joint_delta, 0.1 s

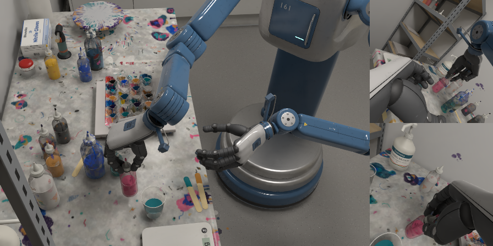R joints 71 1 -45 50 7 -103 80, 983 -105 175, 2 0 -100, 57 -82 1, 15, tips 22 48 176, 35 85 178, 8 86 178, -14 61 79, -31 59 72. L joints 33 42 -54 119 -8 -39 141, 744 19 167, 41 -88 -22, -91 -42 0, 88, tips 21 -12 177, 30 -121 178, 6 -121 178, -17 -122 173, -39 -124 155. Torso joints 304. Camera 1487 471 1180, -55 -40 -73, -61 79 3

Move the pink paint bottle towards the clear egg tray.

R484500501542493405580485t503538483i496482493m499480490r500500500l501500500 L500500500500499500500499t500500500i500500500m500500500r500500500l500500500
